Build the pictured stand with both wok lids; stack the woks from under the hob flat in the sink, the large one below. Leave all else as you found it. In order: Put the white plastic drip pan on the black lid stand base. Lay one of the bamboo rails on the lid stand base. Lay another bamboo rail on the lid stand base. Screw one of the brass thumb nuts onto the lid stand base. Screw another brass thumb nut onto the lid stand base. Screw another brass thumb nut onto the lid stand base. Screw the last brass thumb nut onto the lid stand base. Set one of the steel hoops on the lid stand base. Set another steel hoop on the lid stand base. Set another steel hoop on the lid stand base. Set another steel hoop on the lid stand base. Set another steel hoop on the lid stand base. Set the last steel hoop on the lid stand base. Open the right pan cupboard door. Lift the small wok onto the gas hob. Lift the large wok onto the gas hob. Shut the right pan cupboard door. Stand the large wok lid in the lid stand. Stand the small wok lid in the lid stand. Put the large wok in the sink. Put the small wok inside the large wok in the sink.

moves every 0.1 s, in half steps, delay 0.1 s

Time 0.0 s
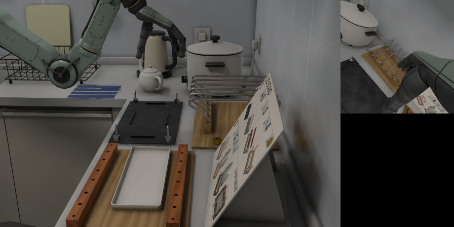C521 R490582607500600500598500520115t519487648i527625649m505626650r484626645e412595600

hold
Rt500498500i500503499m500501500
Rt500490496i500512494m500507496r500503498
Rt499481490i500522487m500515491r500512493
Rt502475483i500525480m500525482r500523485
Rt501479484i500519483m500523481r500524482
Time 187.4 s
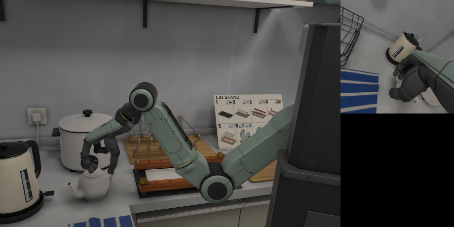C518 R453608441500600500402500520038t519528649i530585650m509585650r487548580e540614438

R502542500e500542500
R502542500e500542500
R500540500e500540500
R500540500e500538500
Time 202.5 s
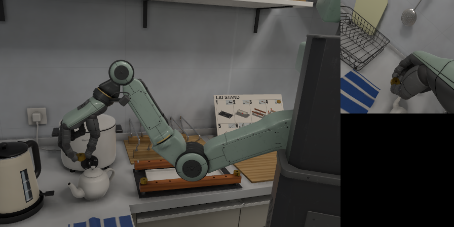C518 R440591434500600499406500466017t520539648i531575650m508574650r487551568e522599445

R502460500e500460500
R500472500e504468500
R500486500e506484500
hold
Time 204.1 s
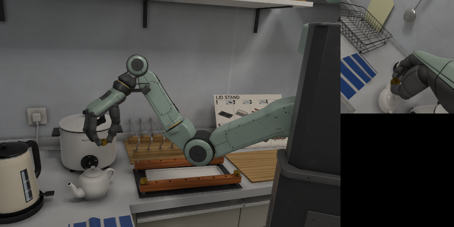C518 R451593464500600500414499450017t519538648i530575650m508574650r487551568e531597463

R533544588500484498500
R533544588500484498500
R535544588502486500500
R535544588502486500500
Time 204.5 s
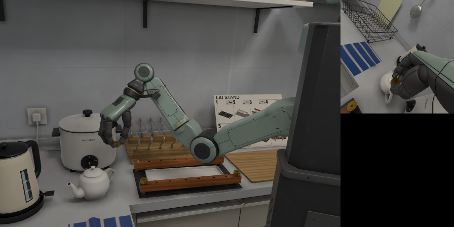C518 R459603484500600500420500439017t519538648i530575650m508574650r487551568e537600474

R535544588500484500500
R535542588500484500500
R533544588502486500500
R533544588502486500500
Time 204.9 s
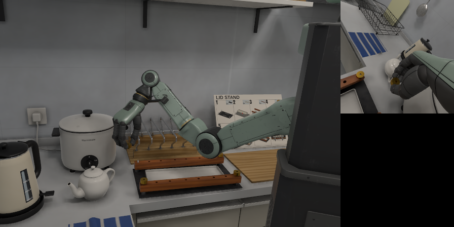C518 R466613503500600500428500430017t519538648i530575650m508574650r487551568e544600484

R533544584500486500500
R527546570500488500500
R520546550502492500500
R510528524502496500500
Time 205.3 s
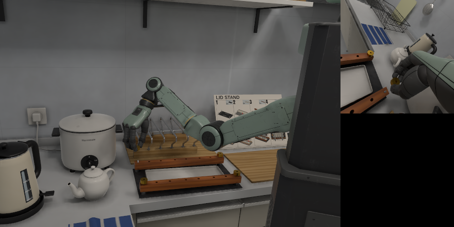C518 R472624520500600499435499424017t519538648i530575650m508574650r487551568e548597493

R504508506
hold
Rt502520493m500493497
R498502500
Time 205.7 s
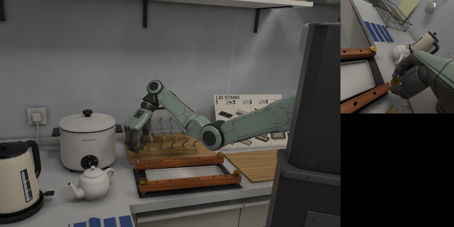C518 R473626522500600500436500423017t519538648i530575650m508574650r487551568e549597494

R498518500
R500532498
R502536498
R500532500t502521493i498486495m500492497
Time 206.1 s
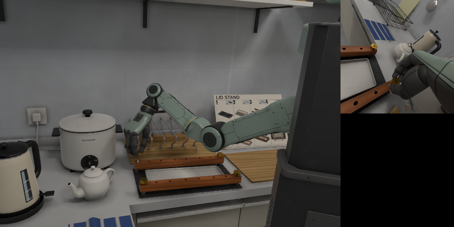C518 R473631522500600500436500423017t519538648i530575650m508574650r487551568e549598494

R500524500
R500516498
R500508500
hold
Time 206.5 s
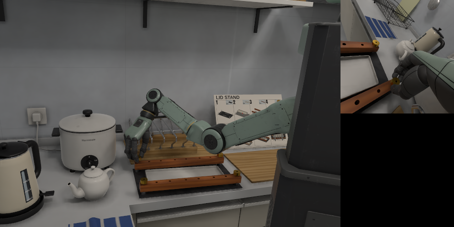C518 R473636522500600500436500423017t519539648i531575650m508574650r487551568e550600493

hold
hold
R502502498
R502506498500504498500
R500504500500526498500
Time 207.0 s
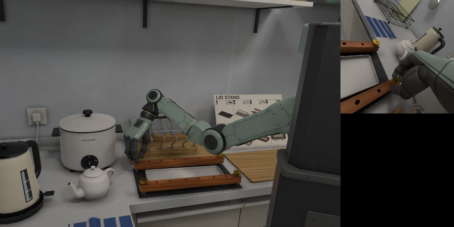C518 R473636522500600500436500423017t519539648i531575650m508574650r487551568e550600493

R500502500500550500500
R502500500502562502500
R502498500502562500500
R502498500500540500500
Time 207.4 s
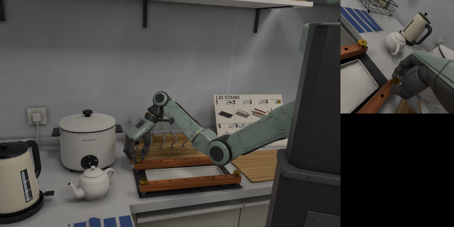C518 R473637522500600501412500452017t519539648i531575649m508574650r487551568e556609488

hold
hold
hold
R498498498500492500500t502511497i498493498m500496498
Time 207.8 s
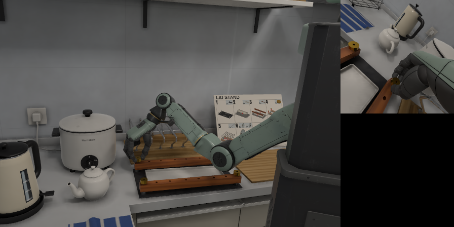C518 R473637522500600500407500463017t518539648i531575649m508574650r487551568e558613485

R496494498500484500500t500501500i500499500m500499500
R496492498500480500500t499500500i500501500m500501500
R494492492500480500500t499500500i500501500
R492494478t500501499i500501500m500502500
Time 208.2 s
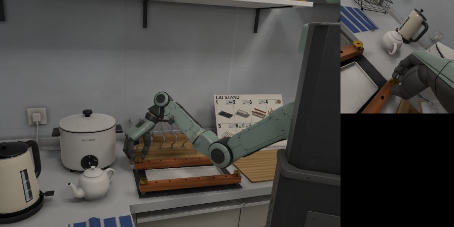C518 R473636522500600500412500452021t519535649i531575650m508575650r487551568e557611487

R486498462t500502499i500502500m500502500
R480500460t502501498i500505500m500506500r500500501
R472500466t503502498i500509500m500509500r500498506
R464502482i500508500m500509500r500499506
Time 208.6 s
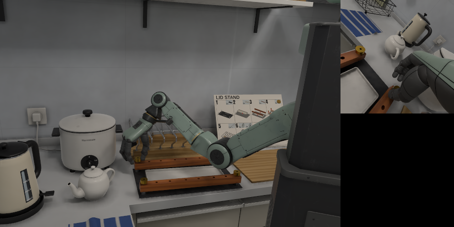C518 R470636515500600500413500450037t520523650i531579650m508579650r487551568e555611485

R460502500r500499507
R468502518t495504499m500502500r500499506
R478502532t491504499r500499505
R494502540t490499500
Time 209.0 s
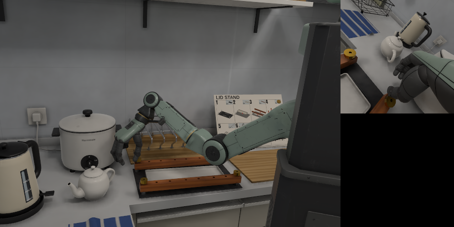C518 R463636515501600500414501450036t524531647i531586650m508586650r487549577e551607485

R512500538t493496500r500500502
R526500528t495493501
R534500516t498492502
R534502498t500494501
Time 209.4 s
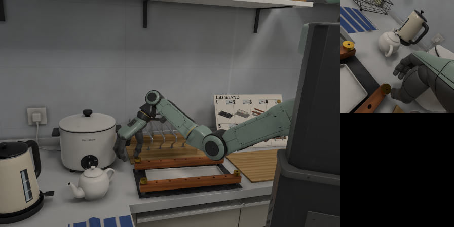C518 R466636522500600500414500450038t515529647i531586650m508586650r487549580e551604489

R528502482t502496501
R518502470t504500500
R506500466
R490500468t504504500
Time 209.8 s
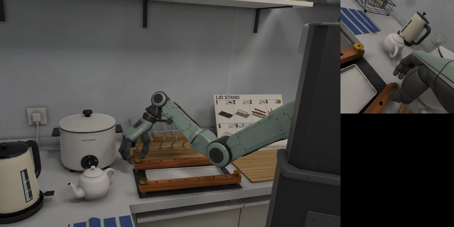C518 R471636518500600501414500450045t516522649i531586650m508586650r487549580e555610486

R476502472t504506500
R466502484t503508500
R462500500t500509500
R468500518t496509499
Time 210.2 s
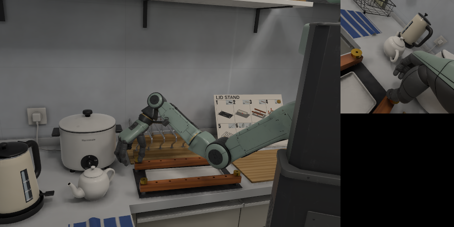C518 R466636513500600500413501450043t525524649i531586650m508586650r487549580e553610484

R478500532t493505499
R494500538t492501499
R508498538t493497500
R524500530t494493501
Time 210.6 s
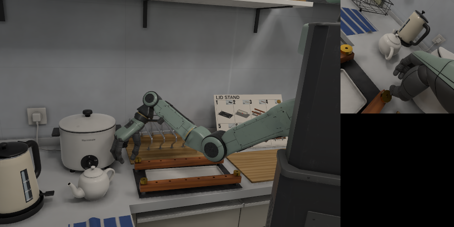C518 R463636519500600500414500450030t521537647i531586650m508586650r487549580e550605487

R534500518t497490502
R538502500t500489502
R532502484t503490502
R520502472t505493501
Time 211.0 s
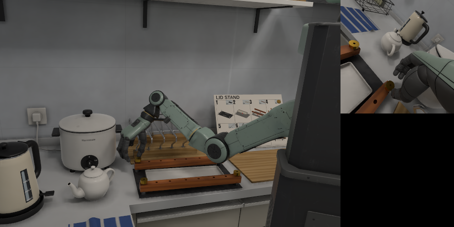C518 R469636522500600501414500450040t513527648i531586650m508586650r487549580e553607488

R506502466t506497500
R490500468t504500500
R478500472t503503500
R468500488t501505500
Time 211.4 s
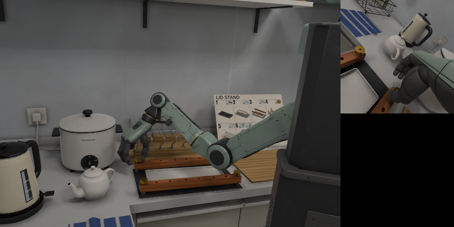C518 R470636515500600500414500450048t520519649i531586650m508586650r487549580e555611484

R464500502t500507499
R468500518t496509499
R476500532t492508499
R490500542t490505499
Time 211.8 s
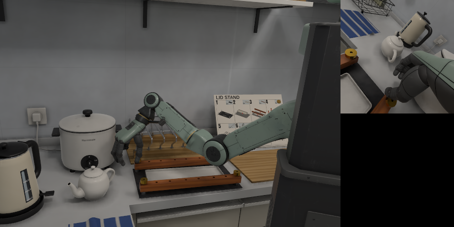C518 R463636515501600500413501450039t530528649i531586650m508586650r487549580e551608484

R508500542t488499500
R526500532t491495500
R536498520t493490501
R538500502t498489502
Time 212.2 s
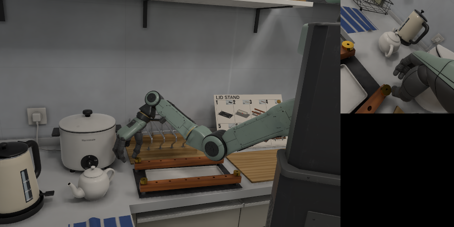C518 R465636522500600500414500450032t515535647i531586650m508586650r487549580e551605488

R532502486t501490502
R518502472t503494501
R506502466t504498501
R490500468t505502500
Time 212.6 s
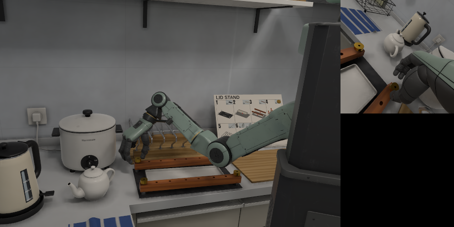C518 R471636518500600501413500450046t514521649i531586650m508586650r487549580e555610486

R478500474t505505500
R468498488t503508499
R462500500t501510499
R466500516t497511499
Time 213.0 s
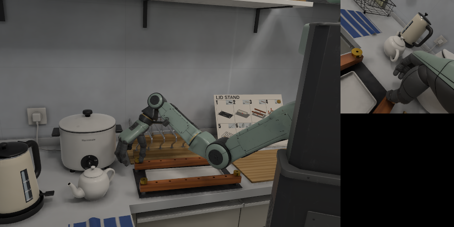C518 R466636514500600500413501450046t525520649i531586650m508586650r487549580e553610484

R474498532t492510499
R486500546t490506499
R500498546t489500499
R506500530t492496500
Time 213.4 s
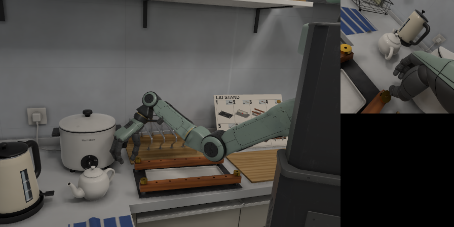C518 R462637519501600500413501450032t522535647i531586650m508586650r487549580e549605487

R504498512t495494501
Rt501495501
Rt504496501
R502500500t504500500i500499500m500498500
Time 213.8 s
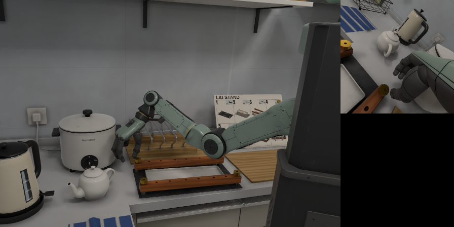C518 R463636522500600500414500450039t517528648i531586650m508586650r487549580e550603489

R520500502t502503500i499500500m500499500
R536500502t501507499i499498500m500497499r500500498
R540500494t502510498i499496499m500496498r500500496
R534500482t503497501i500499500m500499500r500499500
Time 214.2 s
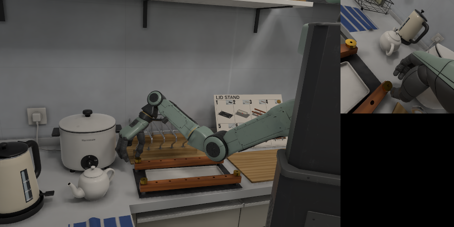C518 R467636523500600501414500450033t516532648i530584650m508584649r487549579e552606489

R520502470t506494502m500501501
R506504460t508493502i501501501r500500503
R490504462t508498501
R476504470t506503500
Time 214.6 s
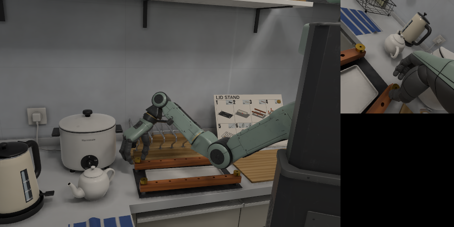C518 R471636517500600501414500450042t519523650i531584650m508583650r487548580e555611485

R468500486t502506499
R464498502t499506499
R468498516t496506499
R478498530t493505499
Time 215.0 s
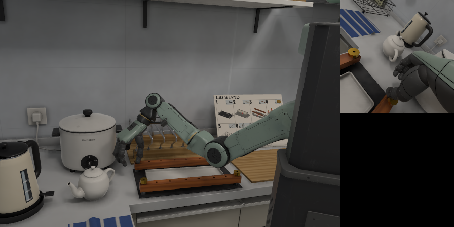C518 R465637514501600500414501450037t529528649i531584650m508584650r487549580e552609484

R494500538t491501500
R510500538t491497500
R526500530t491493501
R536500520t494488502
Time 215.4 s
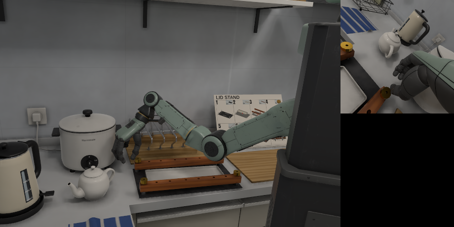C518 R464637521500600500414500450027t519538647i531584650m508584650r487549580e550605488

R538502500t498488502
R532502484t501491501
R518500472t503495501
R506498464t504500500
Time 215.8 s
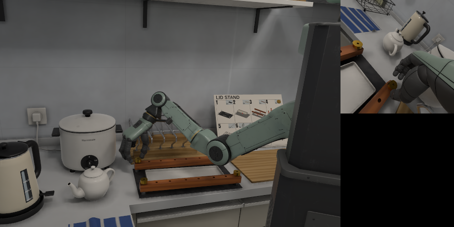C518 R471637520500600500414500450039t515525649i531584650m508584650r487549580e555609487

R492490458t504504500
R480486458t503506499
R464488476t502507499
R454496500t501503500
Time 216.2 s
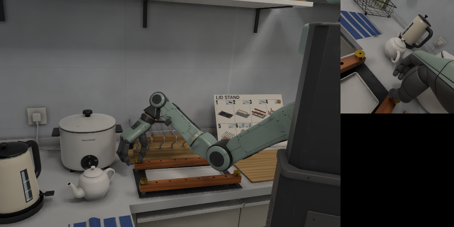C518 R468635512500600501414500450037t519527649i531584650m508584650r487549580e554612483

R458500526t500501500
R470500542
R492498550
R516498550
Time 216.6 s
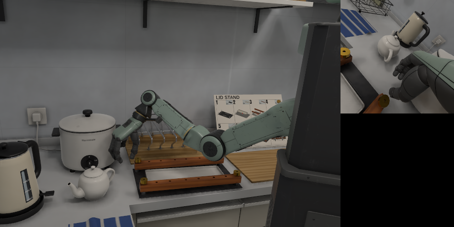C518 R460634518501600500414501449035t520529648i531584650m508584650r487549580e548604486

R534498538
R546498520
R550500496
R546502480
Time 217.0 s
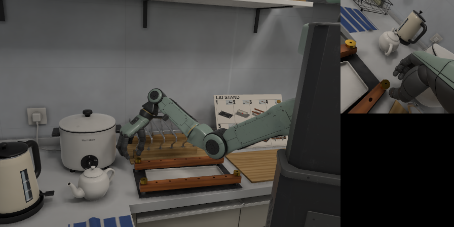C518 R468634525500600500414500450036t520529648i531584650m508584650r487549580e552604490

R528514482
R510524492
R502518498
hold
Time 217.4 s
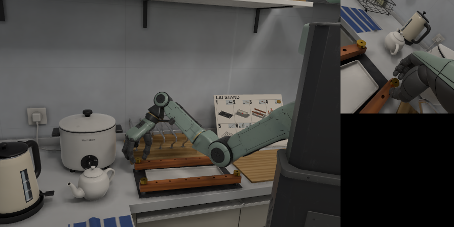C518 R473637522500600501414500450036t520529648i531584650m508584650r487549580e556610487

hold
hold
hold
Rt500501500i500498500m500498500
Rt500504500i500494500m500495500
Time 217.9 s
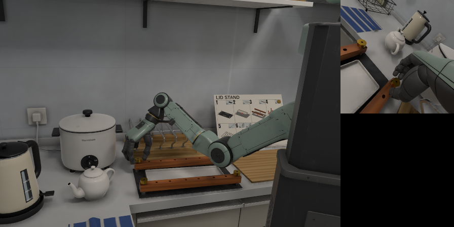C518 R473638522500600500414500450036t520529648i531583650m508584650r487549580e557611487

R500500500t500508500i500491500m500492500
Rt500510500i500494500
Rt500504500i500494500m500495500
Rt500499500i500498500m500499500
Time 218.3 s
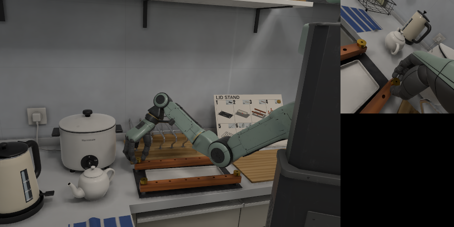C518 R473638522500600500414500450022t520536649i531576650m508577650r487549580e557611487

Rt501511496i499492497m499494497r500500498
Rt502524491i498487495m499489494r500500496
Rt503531488i497484494m499486493
Rt503531488m499486494r500500496
Rt504531488i497483494m499485494r500500497
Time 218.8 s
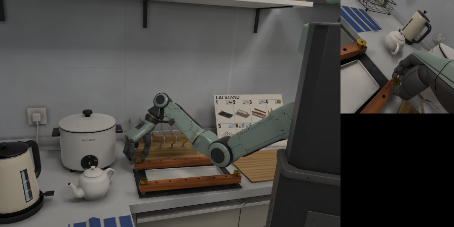C518 R473638522500600500414500450018t520538648i531574650m508575649r487549577e557611487

Rt504531488r500500497
R500498500500504500500m500486494r500500497
R500498500500528500500t502529489i497485495r500501497
R500498500500556500500t502528490m500488495r500501497
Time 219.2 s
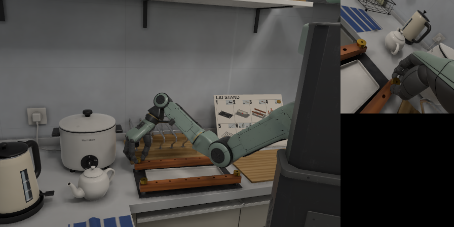C518 R473638522500600500413500451016t521538648i532573649m507574649r487549573e557611487

R500498498500568500500t501527490i497486495m500488495r500501497
R500500498502570500500t501525490m500489495r500501497
R500500500502570500500t501524491i497487495
R500498500500564500500t501523492m500490496r500501498
